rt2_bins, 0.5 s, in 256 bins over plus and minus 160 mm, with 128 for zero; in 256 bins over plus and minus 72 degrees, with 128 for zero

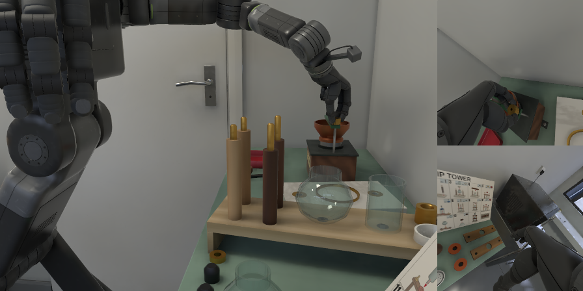R 288 -501 348, 0 0 -100, 50 -87 0, 96, tips 15 -12 123, 21 106 124, 4 106 125, -13 107 122, -28 104 102. L 587 217 187, 1 6 -100, -63 -77 -5, 16, tips 15 -32 124, 24 -62 125, 5 -62 125, -10 -43 55, -22 -41 51. Base. Camera 440 -759 377, -15 95 -26, 99 15 -3

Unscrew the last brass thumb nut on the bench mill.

0 129 128 128 128 128 128 0 128 128 128 128 128 128 128 128 128 128 128 128 128 128 128 128 128 127 128 128 175 216 126 142 132 129 120 130 128 121 131 128 128 128 128 128 128 128 128 128
